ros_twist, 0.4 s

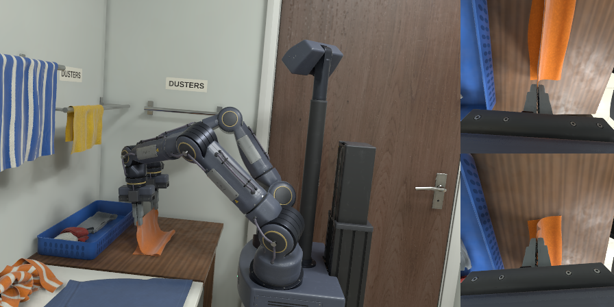R 526 -200 109, -11 -1 -99, -99 0 11, 2. L 526 6 109, -10 0 -99, -99 0 10, 2. Base. Camera 131 1373 552, 8 -99 -13, -99 -9 8

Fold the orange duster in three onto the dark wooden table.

right_twist: {linear: {x: 0.053, y: 0.000, z: -0.040}, angular: {x: 0.01, y: 0.07, z: 0.00}}
right_gripper: {position: 0.000}
left_twist: {linear: {x: 0.052, y: 0.001, z: -0.039}, angular: {x: 0.00, y: 0.07, z: 0.00}}
left_gripper: {position: 0.000}
cmd_vel: {linear: {x: 0.000, y: 0.000}, angular: {z: 0.000}}
